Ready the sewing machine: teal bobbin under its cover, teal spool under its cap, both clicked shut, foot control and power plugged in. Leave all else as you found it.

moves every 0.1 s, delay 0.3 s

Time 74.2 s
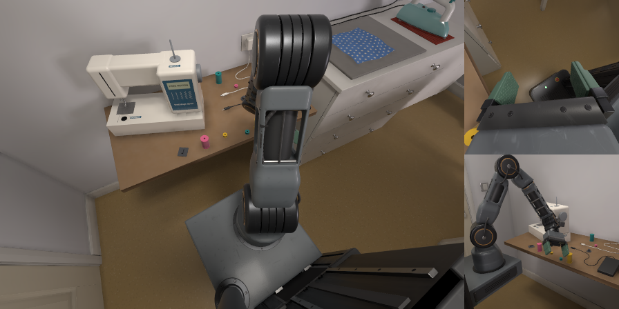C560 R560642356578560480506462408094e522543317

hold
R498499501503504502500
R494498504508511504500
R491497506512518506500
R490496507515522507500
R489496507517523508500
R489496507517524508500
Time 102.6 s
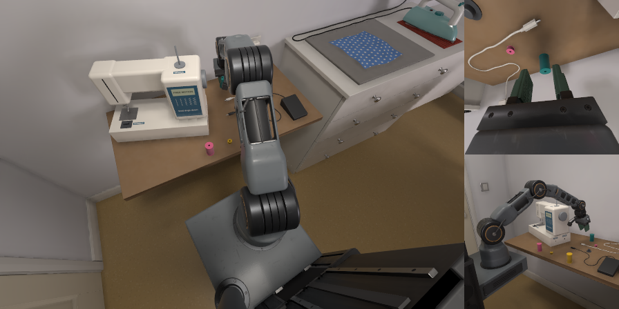C560 R495649440494594534401500483038e510570345

B504500497
B516500487
B532499472
R500502502 B546498459
R501502502 B551498455
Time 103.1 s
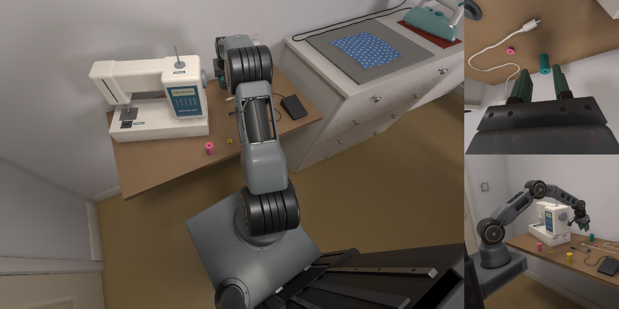C559 R495649440494594534401500483038e510570346

B550498458
B542499465
B529499477
hold
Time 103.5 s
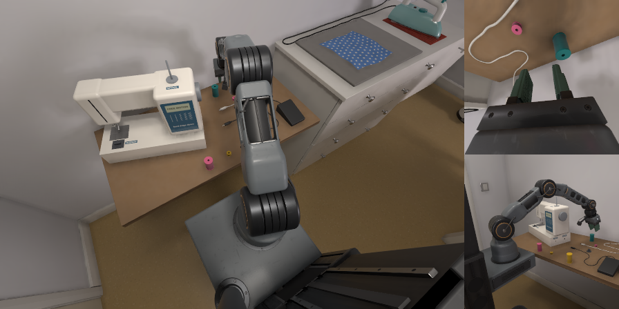C560 R495649440494594534401500483038e511570345

R500498498
hold
R499500500
hold
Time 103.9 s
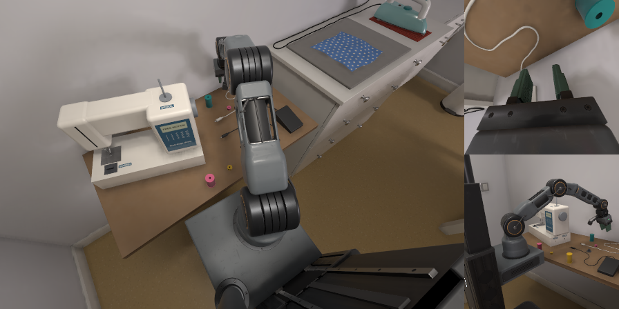C560 R495650439494594533401500483038e511570345

hold
hold
R499500498500500500504
R492502489500499500500
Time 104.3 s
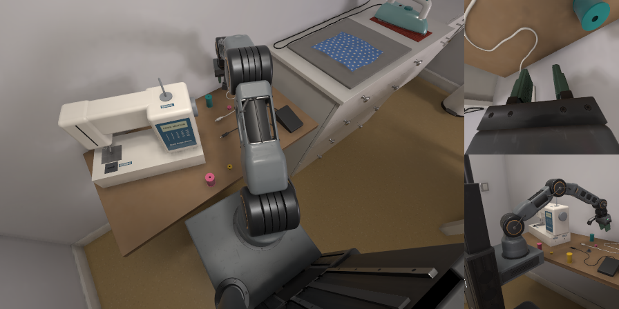C560 R495649440494594534401500483038e510570345

R483503479501497500510
R474504468501496500500
R470506462501495500505
R470511464501495500500
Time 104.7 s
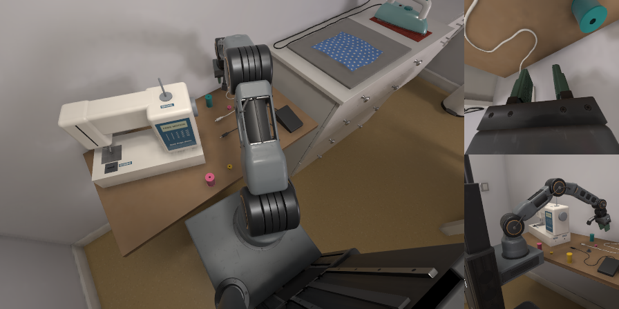C560 R494650438494594534402500482038e510569344

R474515471501496500500
R483516486500498501500
R492514499
R498510504
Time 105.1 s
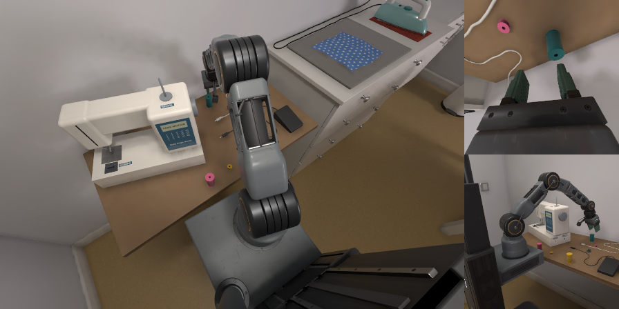C559 R482652424492593535403501476052e505561337

R499504502
hold
hold
hold
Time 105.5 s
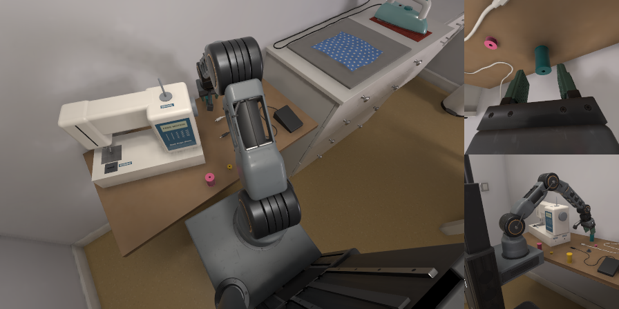C560 R477658421490593535403500474052e503562337

R498508508
R495516516500499500500
R495521516
R496518512500500500478
R498515507
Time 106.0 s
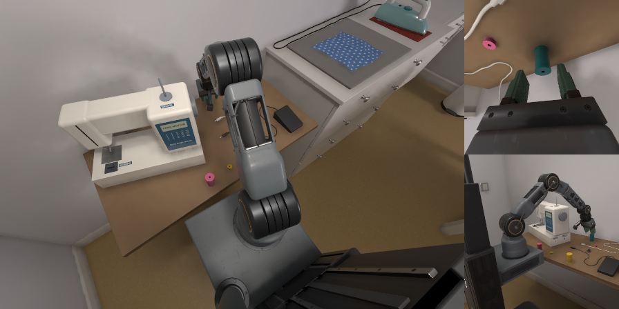C559 R476659422490593535403500474052e502564339

R499512504
R500506502
hold
R500500500
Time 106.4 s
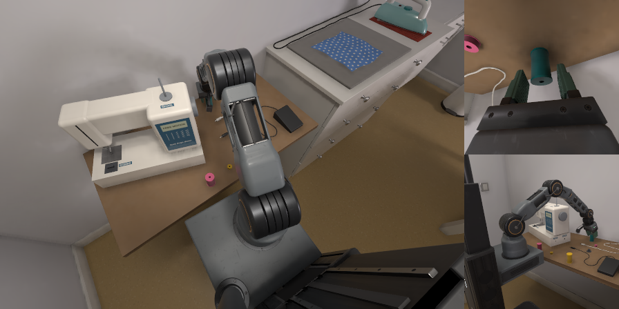C559 R475666427490593535404500473052e501572344

hold
hold
hold
R501488494
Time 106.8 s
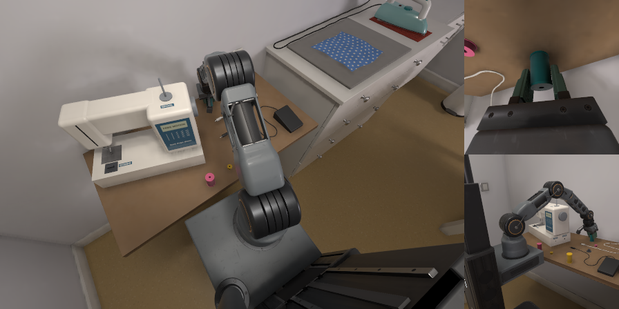C560 R475669428490593535404500473033e500573345

R503476488500499500500
R503464482500497500500
R503460477499496500500
R502457474498495500500
R502456472497494500500
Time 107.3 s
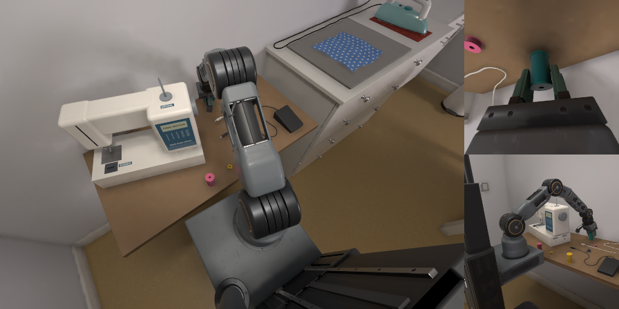C560 R475664425490593535404500473033e501569342

R501456471497494500500
R501455471497494500500
R501455471498494501500
R501455471498494501500
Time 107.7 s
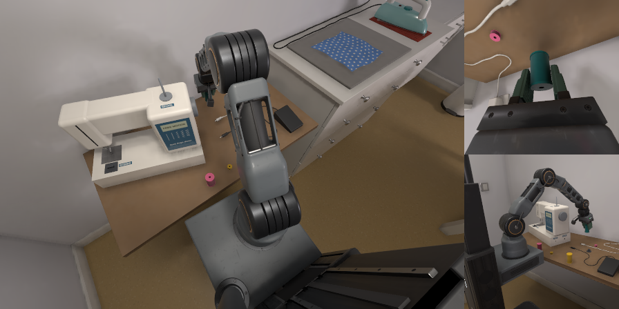C559 R476649416488594533405499467033e505554331

R501455471497493500500
R501456471497493500500
R500456471498494500500
R499456470499494500500
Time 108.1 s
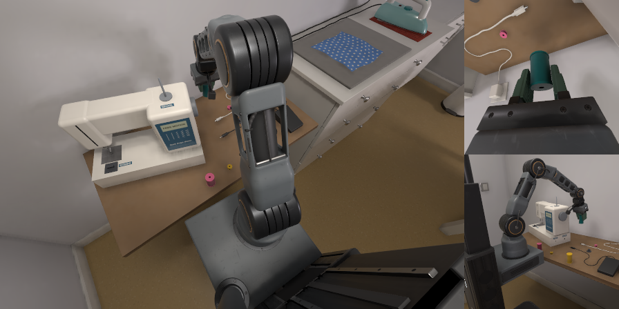C560 R477627402484594529409497458033e509543316

R497458468502493500500
R494461466505493500500
R490463464508493500500
R488465463507495500500
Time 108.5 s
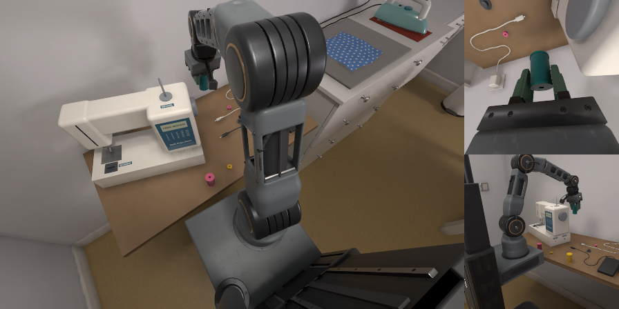C560 R477611391482595525413496451033e514537301

R486466462504497500500
R484467463500499500500
R482470467497500500500
R482475475496501500500
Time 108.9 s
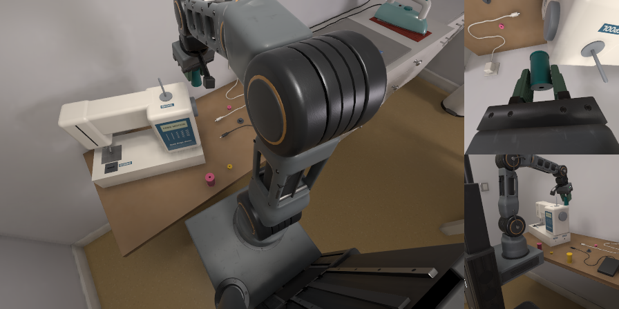C559 R474595377479593531418501443033e520534284

R484486491
R487497504
R492502508499500500500
hold
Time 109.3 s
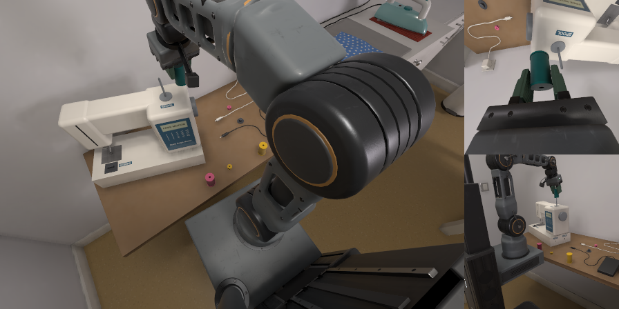C559 R467581362479593531419501442033e525534276

hold
hold
hold
R491500503
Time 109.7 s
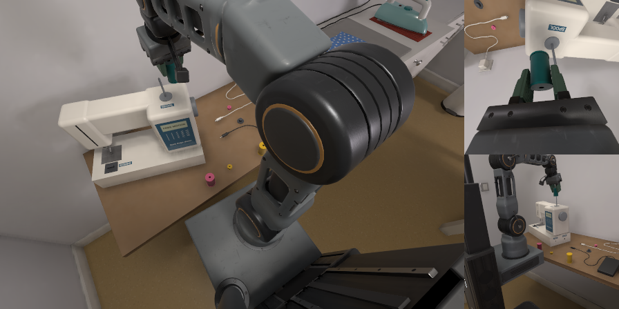C560 R462580362479593529418500442033e523533279

R482500507
R476501509
R477501509
R481501507
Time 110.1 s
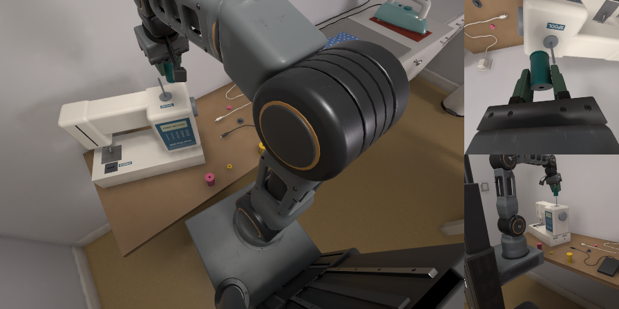C559 R460579363479593529418500442033e522533280

R486502505
R493504503
R498507501
R500511500
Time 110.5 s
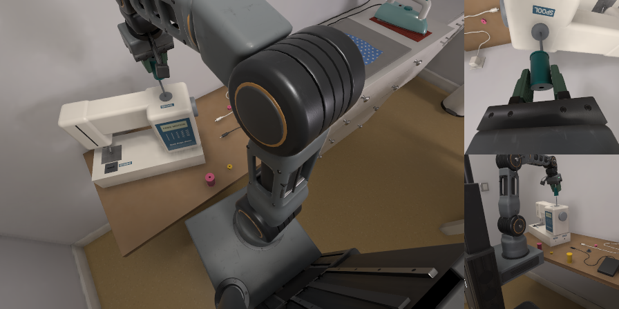C560 R451580367479593529418500442033e516534287

R500514500
R500519500
R500523500
R500525500
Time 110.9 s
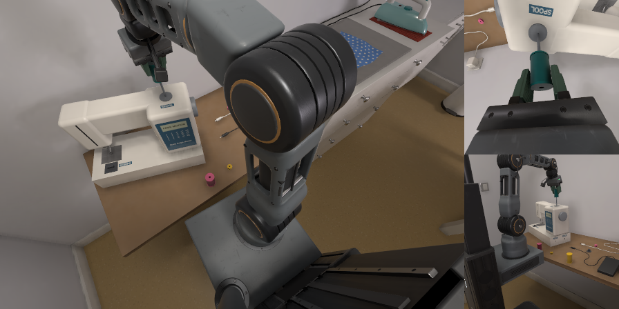C560 R450584367479593530418500442033e515534288

R501525499
R501520499
R500514500
R500508500
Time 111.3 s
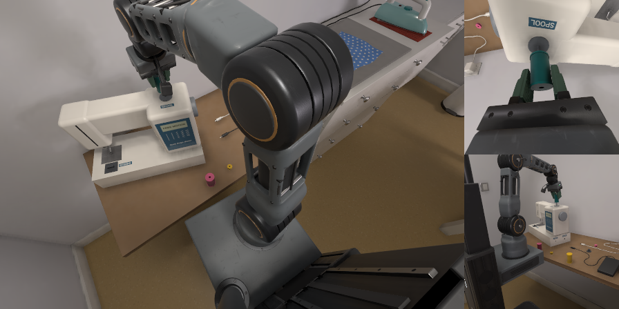C560 R450594367479593529418500442033e515534289

hold
hold
R500501500500500500515
hold
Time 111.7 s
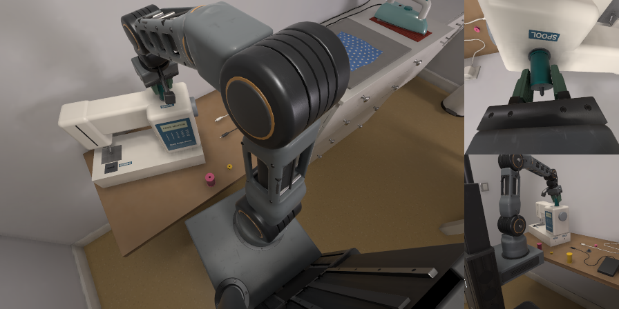C560 R450599367479593530418500442033e514534289

hold
hold
hold
hold
hold
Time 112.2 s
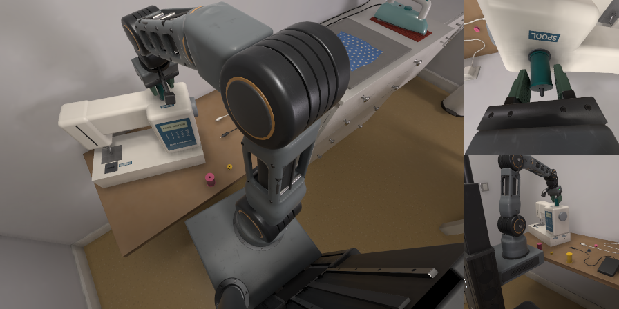C560 R450599367479593530418500442042e514534289

hold
R507494491
R514487482
R520483475498499499500
R522486475496499498492
R526495482492499498500
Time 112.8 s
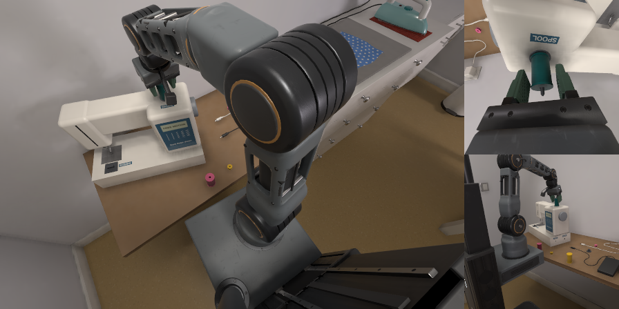C560 R452597365479593530418500442048e515534288

R530504491488499499491
R534512503487504503500
R537516511489510506497
R540519515492513508500
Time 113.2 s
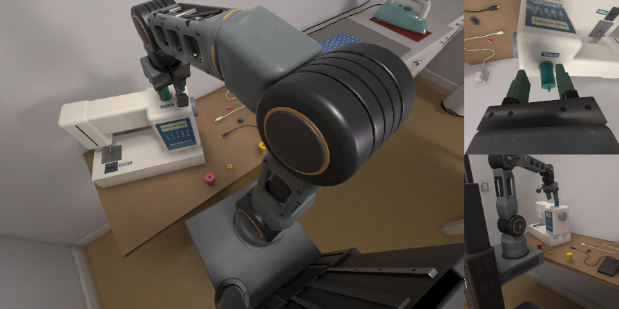C559 R462593356480596522419497441044e523533279

R539523517494513507500
R536528519496512505500
R533533521498511502500
R528538523501510499500
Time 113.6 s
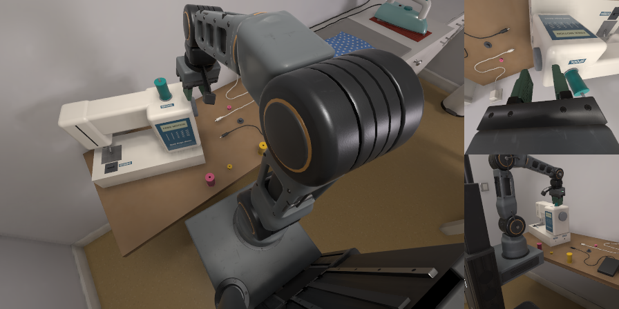C560 R478600360473596511413481454037e523534278

R524541524503508496497
R521543524504507494497
R520543524504507494500
R520543524504506494500
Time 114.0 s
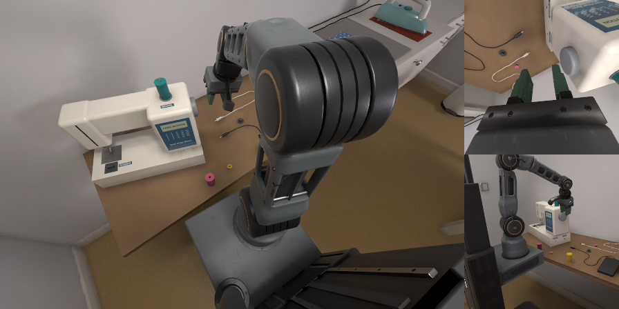C560 R491615369472595513408478469037e521534285

R520543524505506494500
R520543524505507494500
R520543524505507494500
R520543525505506494500
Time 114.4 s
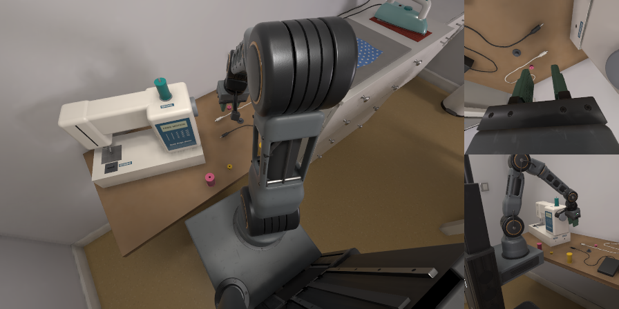C560 R500633379482596520404487477034e519536298

R519543524504506495500
R516540523504505496500
R511537521503504496500
R505528515
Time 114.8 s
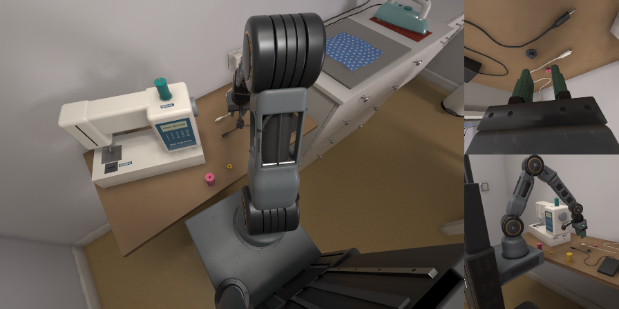C560 R508649388491596527401495485034e518542315

R500518510
R499508506
R499503502501500500500
hold
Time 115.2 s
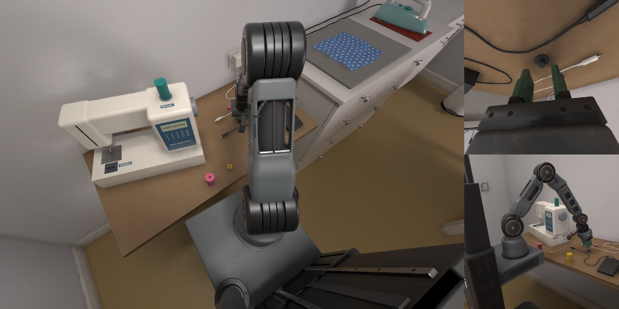C560 R514666396497595530400500490034e518550328

R500500500
hold
hold
hold
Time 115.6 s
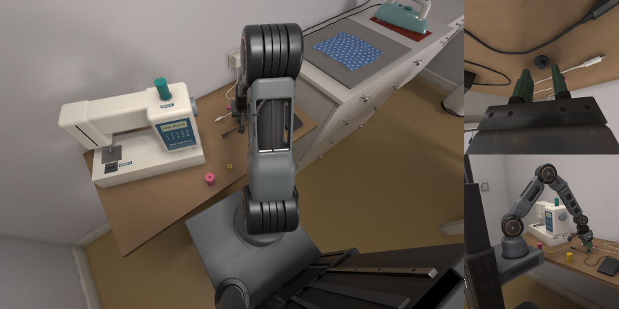C560 R513667397497595531400500490034e518552330

R499505506
R498510511
R498513512
R499513510500500500466
R499511506
R499508504
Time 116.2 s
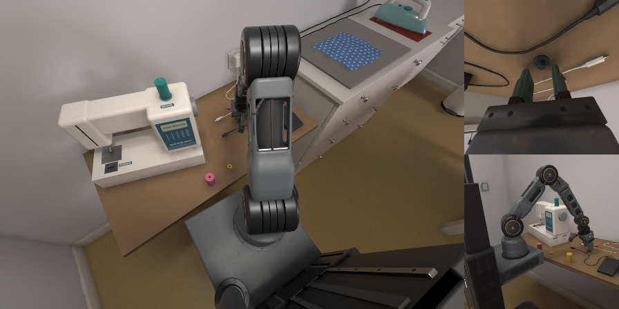C560 R513669399497595531400500490034e518554333

hold
hold
hold
hold
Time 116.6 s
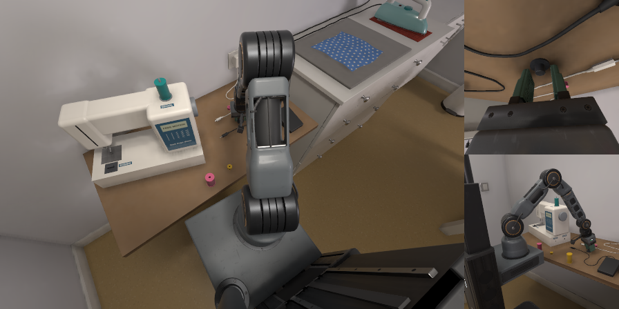C560 R513674402497595531400500490028e517558337

hold
R499487495
R497473490501499499500
R491461485502496499500
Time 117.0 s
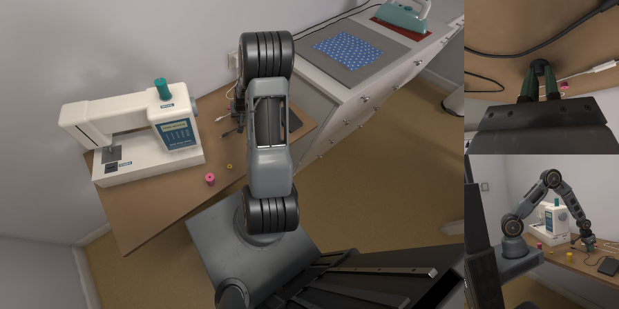C560 R512674403497595531400500490015e517558337

R485457483502493499500
R480454481503490499500
R477453480504489499500
R475453480503489499500
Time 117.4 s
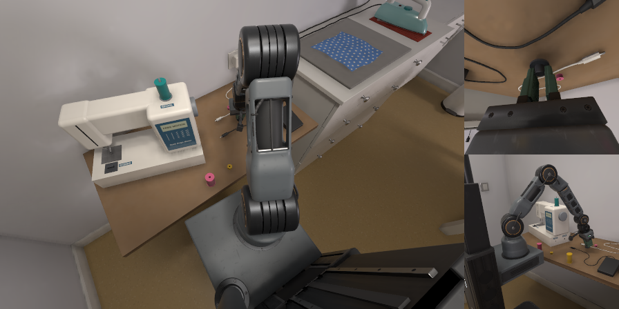C559 R511666400497595532401501489015e517551330

R475454480502490499500
R475454480500490499500
R474454480499490499500
R474454480497490499500
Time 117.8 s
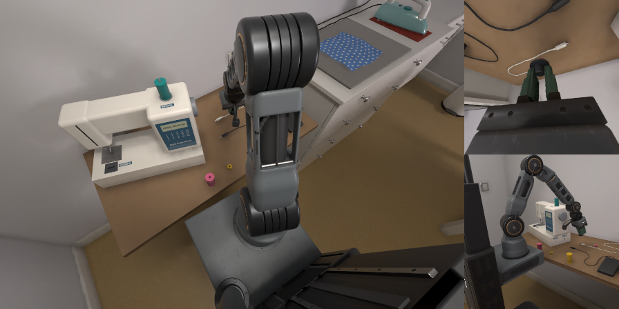C559 R503647392494593536403503476015e516540312

R474454480496491500500
R474454480495492500500
R473455480494492500500
R472455479495493500500
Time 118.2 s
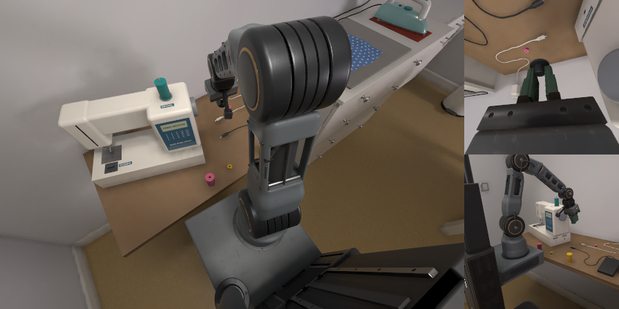C560 R491625382490593535408505460015e517535295

R471456479496493500500
R468457480498494501500
R466459481499495502500
R465463485501496502500
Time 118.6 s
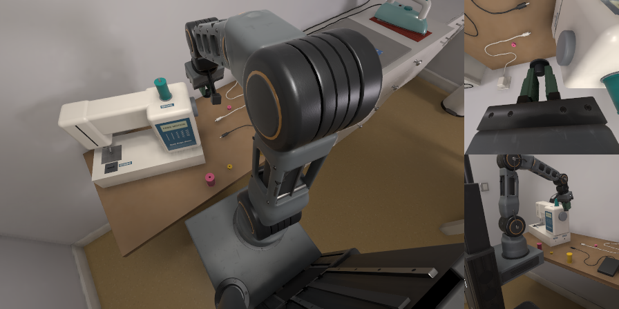C560 R479606373487595527413502450015e519534286

R467470490501497502500
R474484501
R484495508
R492501508
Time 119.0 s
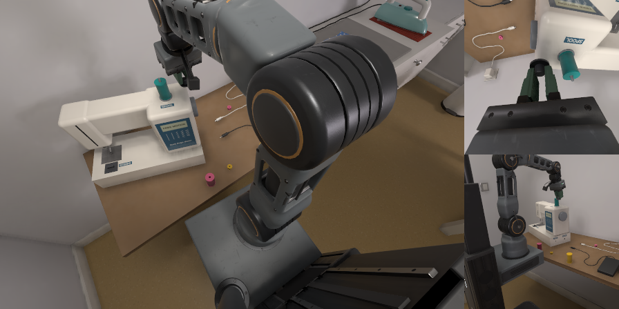C559 R466588366484595525417501444015e520534283

R497501504
R499500501501500500500
hold
hold
